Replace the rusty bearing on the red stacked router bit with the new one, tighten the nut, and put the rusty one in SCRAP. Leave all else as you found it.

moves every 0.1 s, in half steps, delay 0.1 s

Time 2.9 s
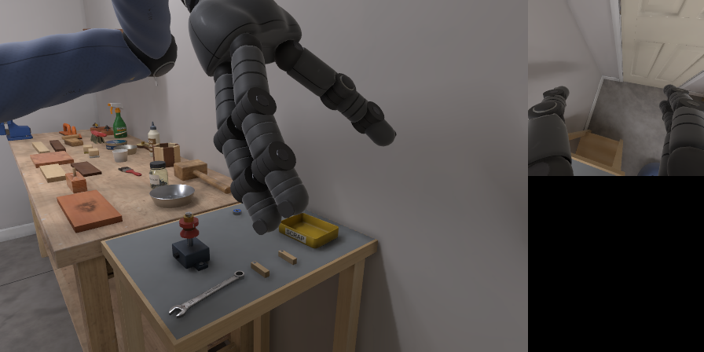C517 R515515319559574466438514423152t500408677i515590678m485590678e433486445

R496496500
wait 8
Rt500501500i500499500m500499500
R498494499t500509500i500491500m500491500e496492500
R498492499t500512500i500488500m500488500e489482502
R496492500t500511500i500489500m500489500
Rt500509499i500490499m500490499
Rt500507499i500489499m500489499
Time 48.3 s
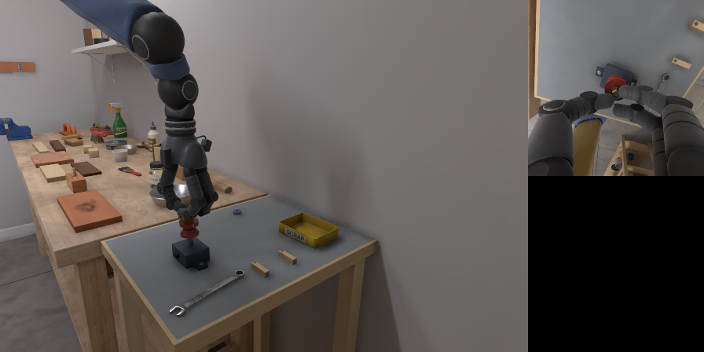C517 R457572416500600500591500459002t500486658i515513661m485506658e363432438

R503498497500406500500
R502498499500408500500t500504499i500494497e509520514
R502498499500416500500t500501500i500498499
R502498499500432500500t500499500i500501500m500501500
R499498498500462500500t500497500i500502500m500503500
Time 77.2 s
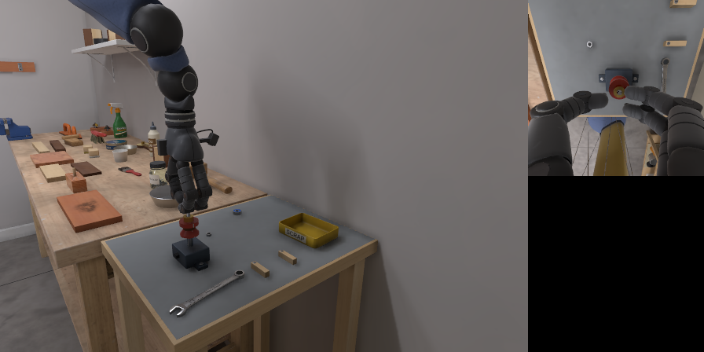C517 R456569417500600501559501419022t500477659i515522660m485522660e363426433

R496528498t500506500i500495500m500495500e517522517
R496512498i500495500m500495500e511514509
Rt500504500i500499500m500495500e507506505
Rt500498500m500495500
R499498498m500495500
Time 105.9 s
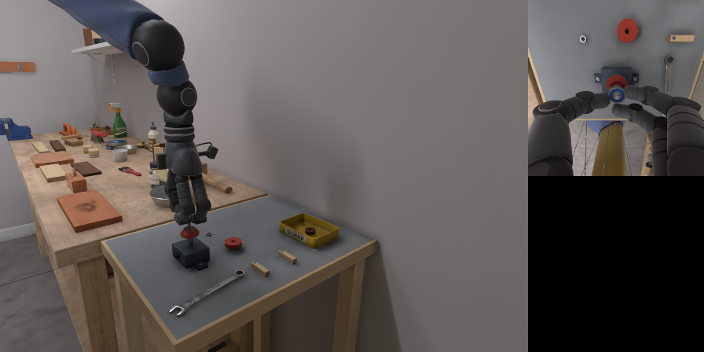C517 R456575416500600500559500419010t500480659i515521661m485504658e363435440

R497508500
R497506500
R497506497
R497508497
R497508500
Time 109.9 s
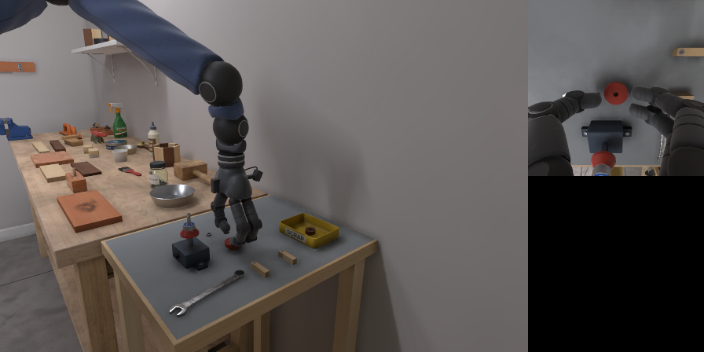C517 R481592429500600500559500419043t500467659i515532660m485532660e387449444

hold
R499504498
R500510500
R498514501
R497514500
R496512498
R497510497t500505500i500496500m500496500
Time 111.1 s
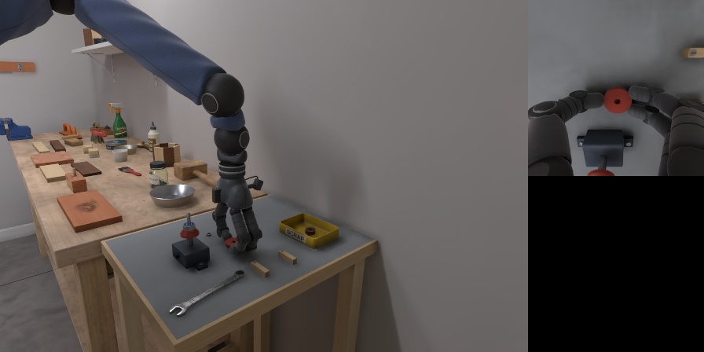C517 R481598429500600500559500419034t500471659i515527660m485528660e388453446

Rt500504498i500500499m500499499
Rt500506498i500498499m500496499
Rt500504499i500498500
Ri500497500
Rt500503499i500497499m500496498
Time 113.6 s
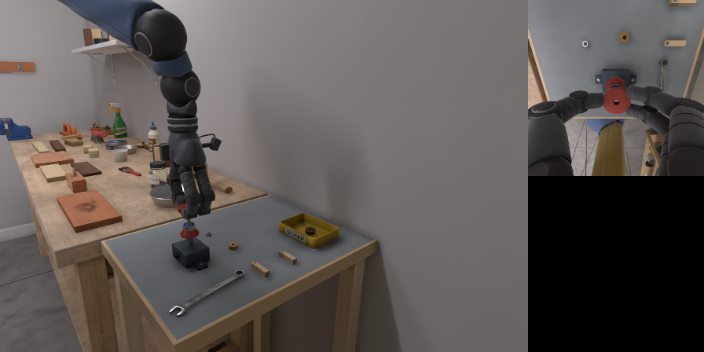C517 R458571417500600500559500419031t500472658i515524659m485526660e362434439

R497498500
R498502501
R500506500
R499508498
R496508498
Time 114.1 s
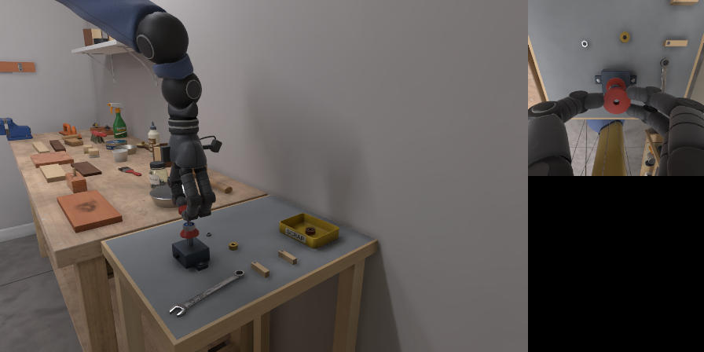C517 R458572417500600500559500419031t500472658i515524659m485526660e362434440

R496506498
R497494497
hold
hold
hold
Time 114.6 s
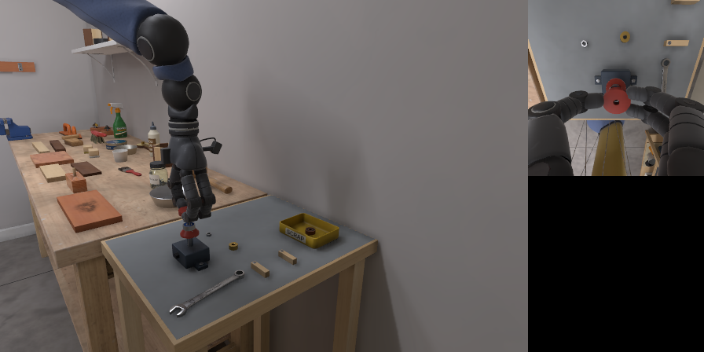C517 R458573417500600500559500419031t500472658i515524659m485526660e363435440

hold
R497498500
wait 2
R497500500
R497504500
R497506497
R497508497
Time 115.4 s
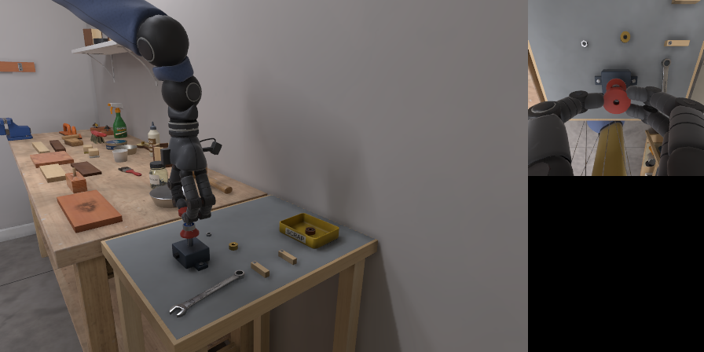C517 R458573417500600500559500419031t500472658i515524659m485526660e363436441

R497508497
R497506497
R497506497
R497496497
hold
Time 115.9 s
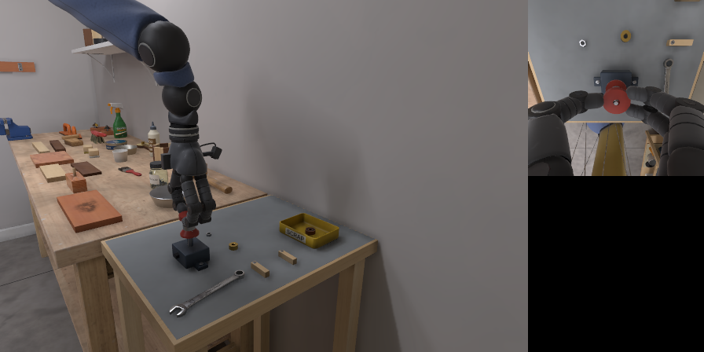C517 R458576417500600500559500419031t500472658i515524659m485526660e364437442

hold
hold
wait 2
R497490497
R497484497
R496480498
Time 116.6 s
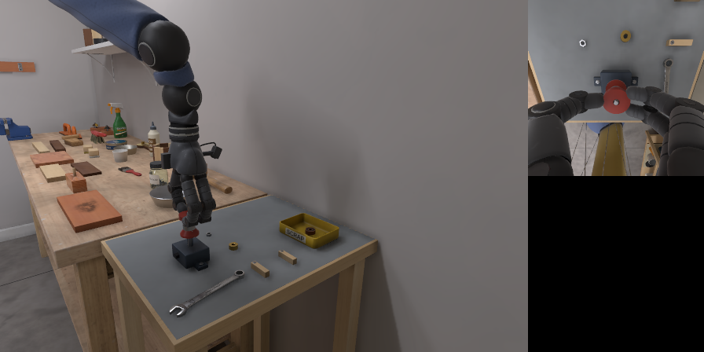C517 R458575417500600500559500419031t500472658i515524659m485526660e363437441

R496480498
R497480497
R499482498
R497488500
R497494500
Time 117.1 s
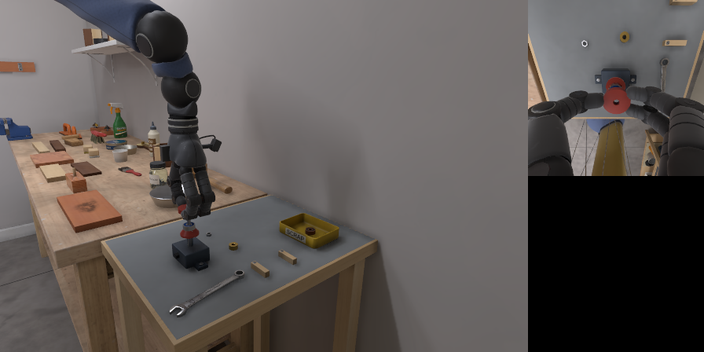C517 R458571417500600500559500419031t500472658i515524659m485526660e362435440

hold
R499496498
R497496497
R492496494
R485496492
R481496490
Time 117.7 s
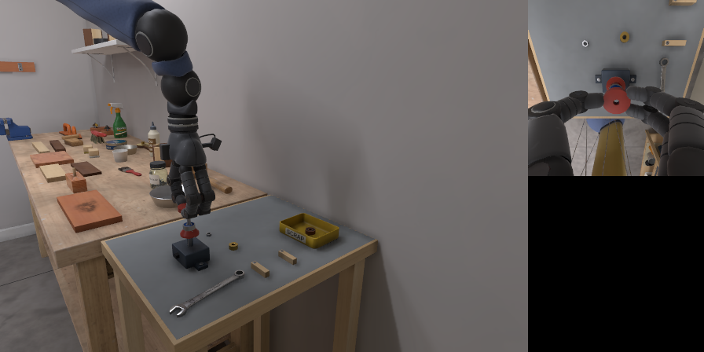C517 R457571417500600500559500419031t500472658i515524659m485526660e361434440

R483496489
R484496487
R485496489
R489496493
hold
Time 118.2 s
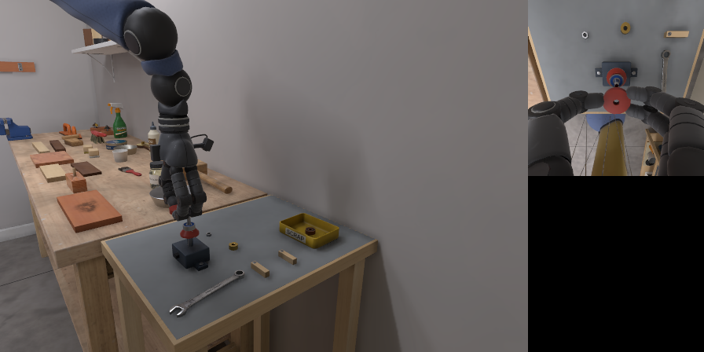C517 R453570414500600500559500419031t500472658i515524659m485526660e358434440

hold
hold
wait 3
R498498501
R503498503
R505498503
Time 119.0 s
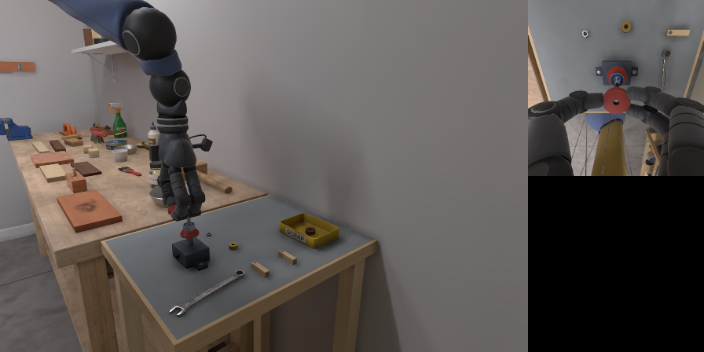C517 R453571414500600500559500419031t500472658i515524659m485526660e358434440

R507500505
R507500505e516500500
R507498505
R507496505502500499500
R507498505
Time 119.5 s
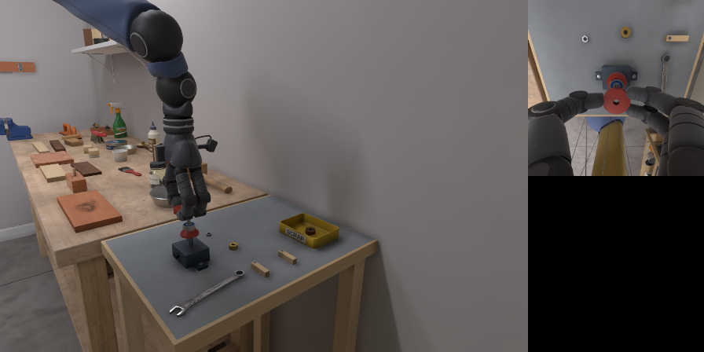C517 R456571416500600500559500419031t500472658i515524659m485526660e360434440

R507500505
R505500506
R503502503
R499504498
R497506497
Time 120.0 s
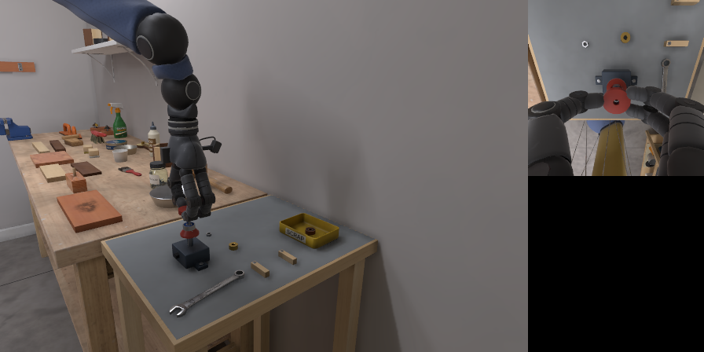C517 R458573417500600500559500419031t500472658i515524659m485526660e362435440

R497506500
R497506500
R497506500
R497506497
R497506497
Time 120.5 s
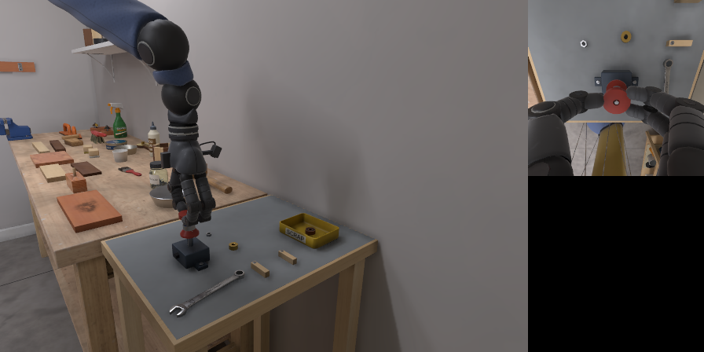C517 R458575418500600500559500419031t500472658i515524659m485526660e363437442

R497508500
R497508500
R497506497
R497506497
R496506498
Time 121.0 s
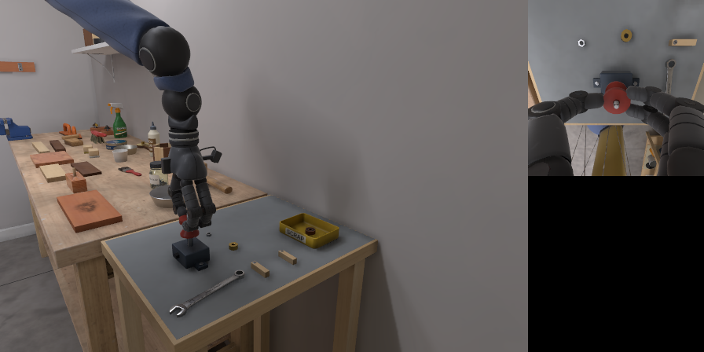C517 R458578417500600500559500419031t500472658i515524659m485526660e364439443

R497506500
R497504500
hold
R497496497
hold
hold
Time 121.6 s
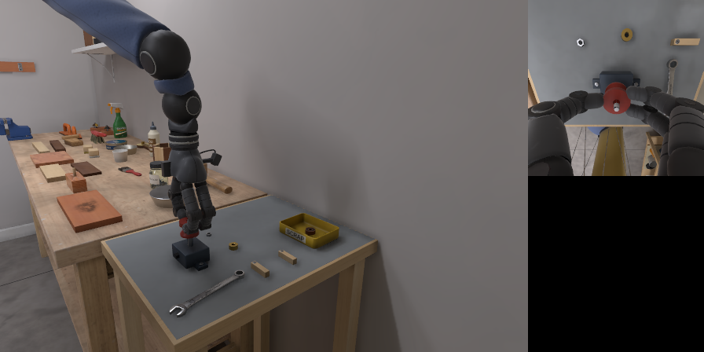C517 R458579417500600500559500419031t500472658i515524659m485526660e365440443

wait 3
Rt500504499i500497499m500496499
R497496500t500501500i500499500m500499500
Rt500499500i500501500m500501500
Rt500497500i500503500m500503500
R497496497t500496500i500504500m500504500
R497494497t500493500i500509500m500507500
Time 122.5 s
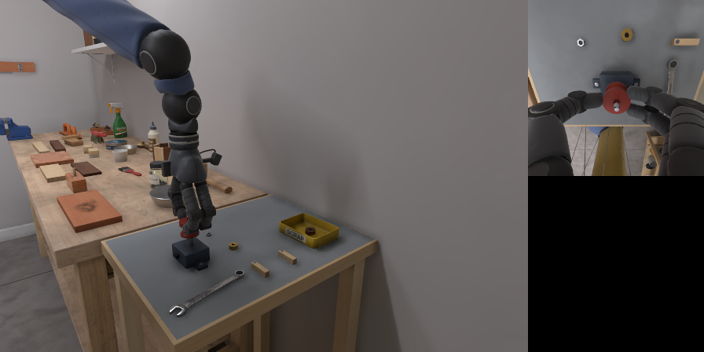C517 R458579418500600500559500419035t500469659i515526660m485528660e365440443

R497484500t500495500
R497470500t500497500
R497450500m500501500
R503442500t500503500i500496501m500495500
R529474512t500512500i500488501m500488500
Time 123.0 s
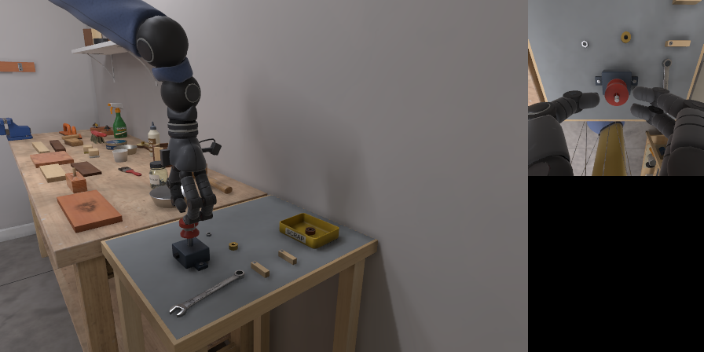C517 R458572418500600500559500419048t500464659i515534660m485534660e362437441

R556516526i500488500m500488500e564516504
R571544534t500505500i500495500m500495500
R574550535t500502500i500496500m500496500
R559556529t500501500i500498500
R542560522t500502500m500498500
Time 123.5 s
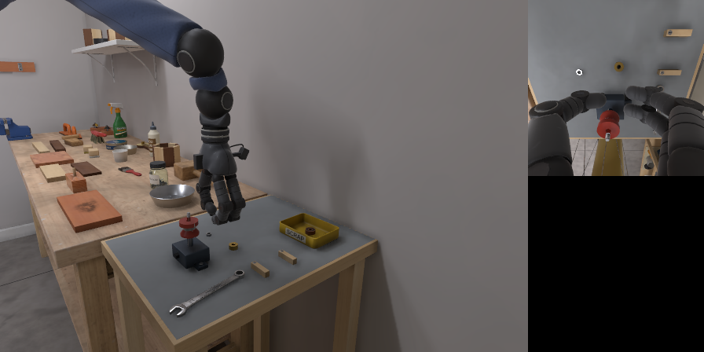C517 R474579426499600499559500419026t500474659i515523660m485523660e375441442

R523558512t500499499e550546513
R508552504t500502499i500497499m500497499e536538512
R500538500t500502500i500500499m500500499e522530510
R497524497i500501500m500501500
R497510497i500501500m500501500
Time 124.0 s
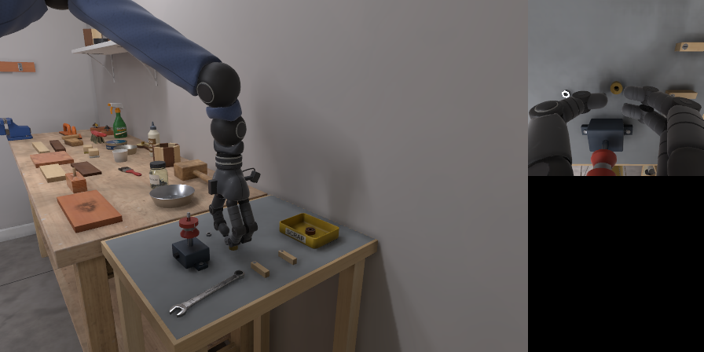C517 R479593428500600500559500419022t500476658i515520660m485520660e385451446

hold
hold
R497496500
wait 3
R497504500
R496512501
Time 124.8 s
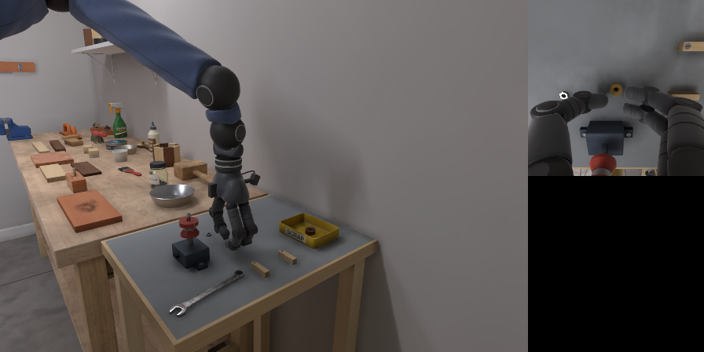C517 R479594428500600500559500419022t500477659i515521660m485521660e386452447

R496518501
R497518500t500504500i500496500m500496500
R499512498t500505500i500495500m500495500
R499506498t500505500
Rt500504500i500495500m500495500
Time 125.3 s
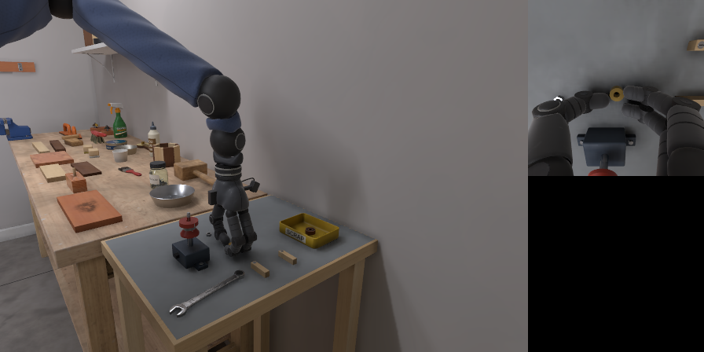C517 R479599429500600500559500419017t500480659i515519660m485519660e387455448

Rt500498500i500501500m500495500
Rm500495500
Rm500495500
Rm500495500
Rm500495500
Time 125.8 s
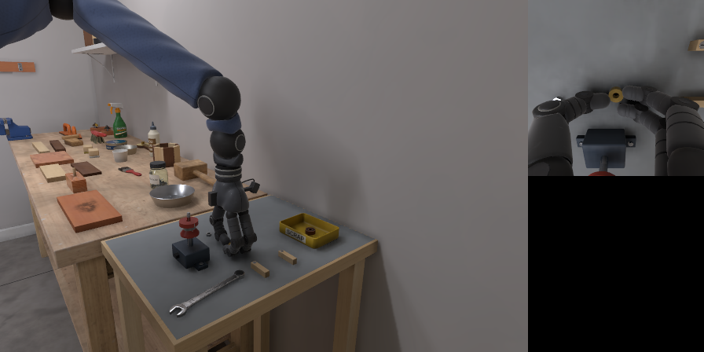C517 R479599429500600500559500419013t500479658i515519660m485511660e387456448

Rt500502500i500499500m500500499
Rt500505499i500497499m500499499
Rt500507497i500495498m500498498
Rt500507497i500495498
Ri500494498m500497499
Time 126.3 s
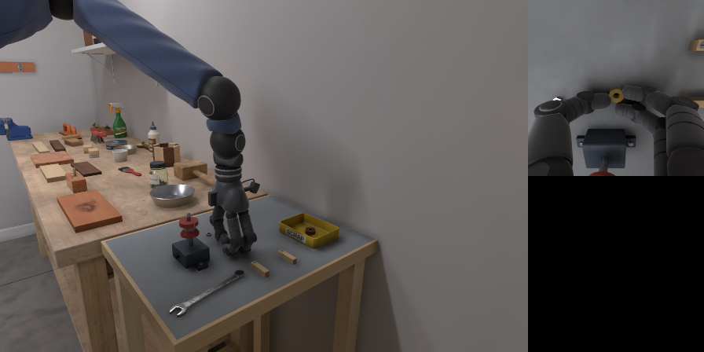C517 R479599429500600500559500419009t500482658i515518660m485508659e387456448

hold
R499494498i500493498
R499482498t500506497
R497468500
R496458498i500492497m500499500
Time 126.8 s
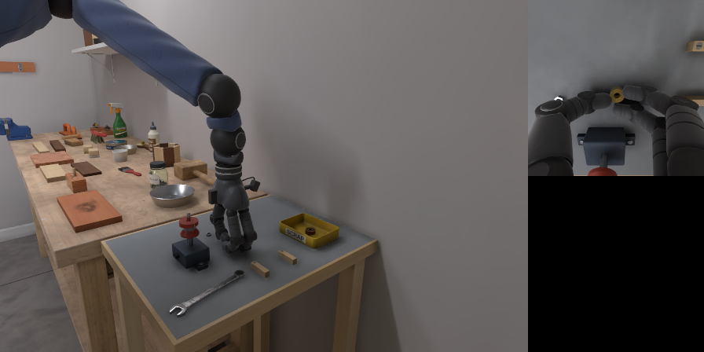C517 R479597429500600500559500419007t500483658i515519661m485506658e386455448

R496450498e498472486
R499432498e493462480
R499416498e483454477
R490412495e479454476
R479416491e475458479
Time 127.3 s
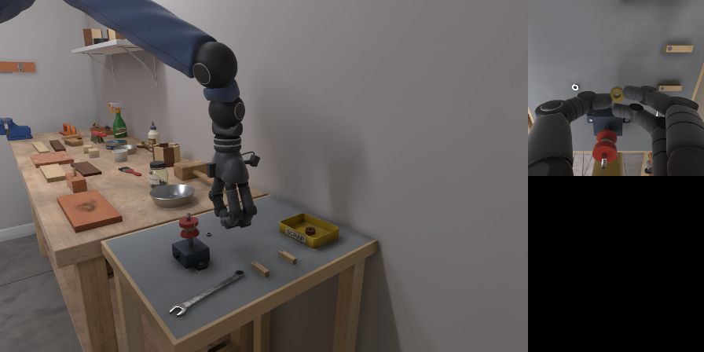C517 R479580429501600500559500419007t500483659i515519661m485505658e382445443

R459438479e464466486
R440460469
R428476461
R425486458
R439492468
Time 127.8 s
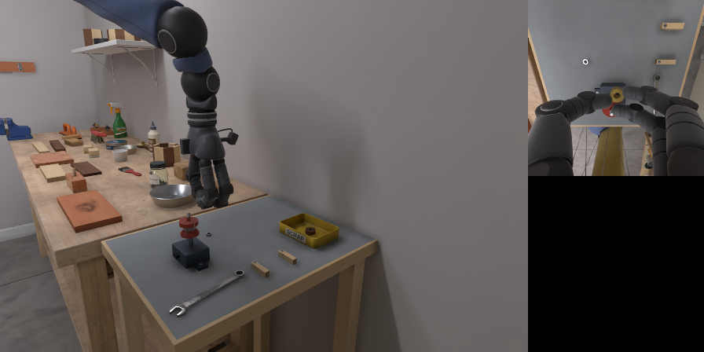C517 R465568421501600501559500419007t500483659i515519661m485505658e368435440

R458496478
R471504485
R480508488e501502502
R489504493498500501500
hold
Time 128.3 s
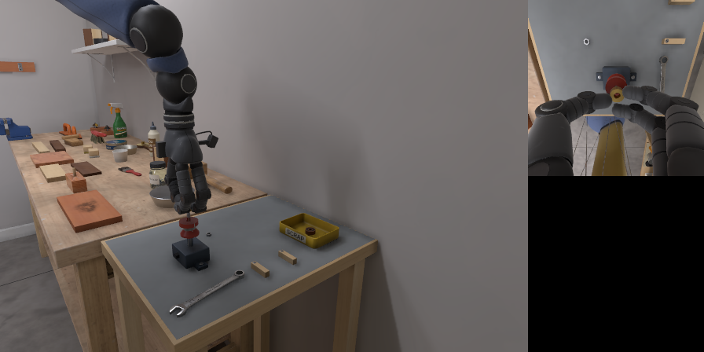C517 R456569416500600500559500419007t500483659i515519661m485505658e360434440

R496498498
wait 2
Rt500506497i500491496m500499500
R499498498
R497502500
R497506500
R497506500
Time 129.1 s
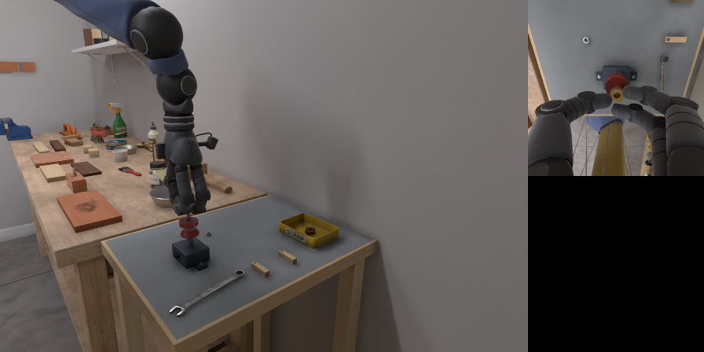C517 R456570416500600500559500419006t500483659i515519661m485504658e360434440

R499506498
R497506497
R497508497
R496508498
R497506500
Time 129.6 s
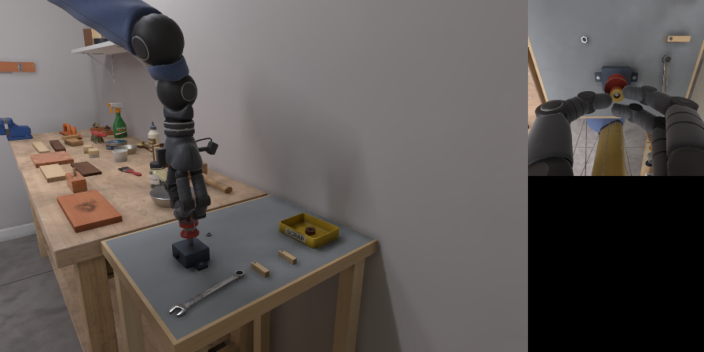C517 R456573416500600500559500419006t500483659i515519661m485504658e361436441

R497506500
R497508497
R497508497
R499504498
hold
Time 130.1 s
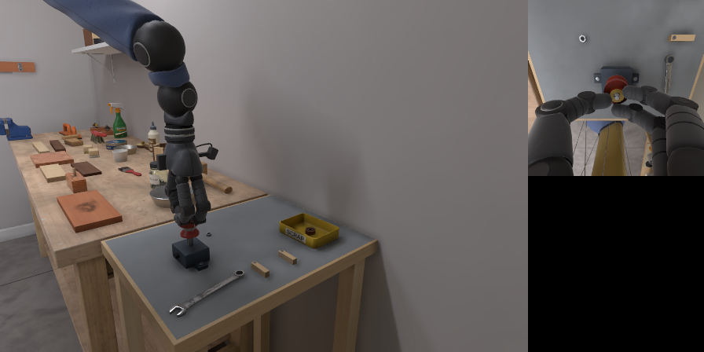C517 R456576416500600500559500419006t500483659i515519660m485504658e362438443

R496496498
hold
hold
hold
hold
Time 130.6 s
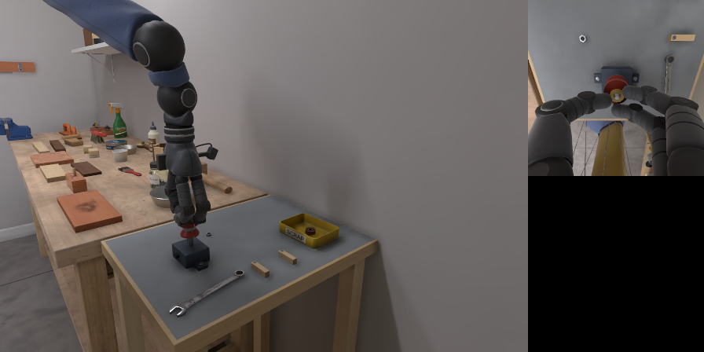C517 R456576416500600500559500419006t500483659i515518661m485504658e362438443

R499498498
Rt500503499i500495498
R497496500t500501500i500499500
Rt500499500i500501500m500501500
R499496498t500497500i500503500m500503500
Rt500496500i500504500m500505500
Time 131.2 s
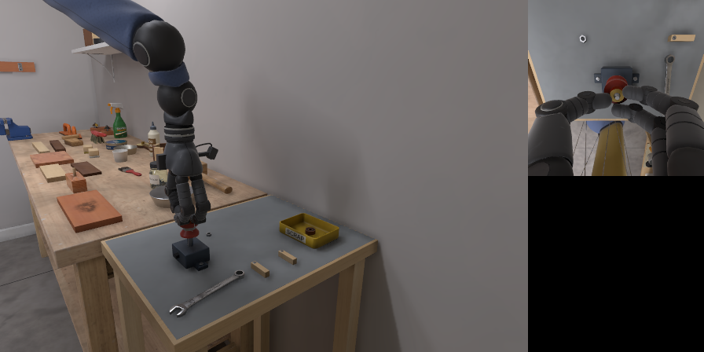C517 R456576416500600500559500419007t500482659i515519661m485504658e362438443

Rt500493500i500507500m500512501
R496490498m500516502
R496478498i500503500m500514502
R498468504t500505499i500493499m500503501
R503462519
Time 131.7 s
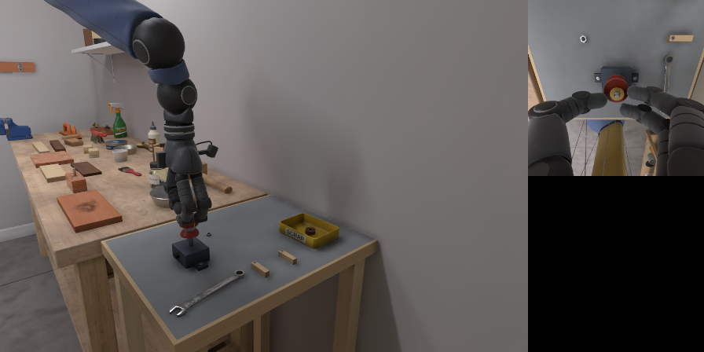C517 R456574416500600500559500419025t500475659i515526661m485519659e361437442

R506466542i500493499
R513482568e500500500
R516498584e510510505
R519506591e515516511
R516518584
